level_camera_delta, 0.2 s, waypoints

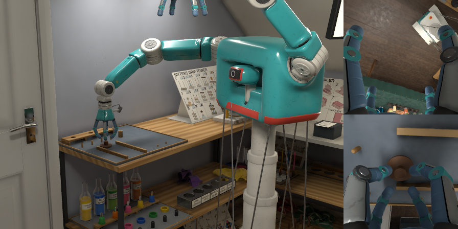R -292 572 1937, -1 100 -1, 8 -1 -100, 39, tips 0 -26 123, 26 0 123, 0 26 123, -26 0 123. L 33 25 1361, 0 100 0, -45 0 90, 126, tips 0 73 123, 73 0 123, 0 -73 123, -73 0 123. Base. Camera 1493, 0 24 97, 100 0 0

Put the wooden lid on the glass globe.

R499518500499499500498t500502500i498500500m500498500r502500500 L500500500500501500500m500500500 B500500500
